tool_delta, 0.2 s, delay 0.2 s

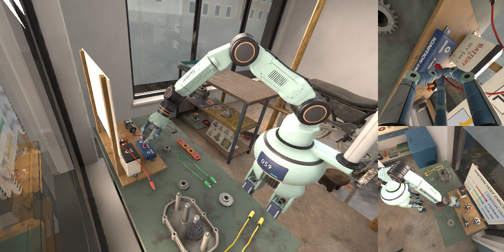R -155 538 665, -47 79 -39, -60 -61 -52, 1, tips 0 -6 142, 8 6 146, -8 5 146. Base. Camera 613, 5 55 84, 100 -9 0

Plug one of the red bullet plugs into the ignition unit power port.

R500502499500500500512t500489505i506502500m494504500 B500500500
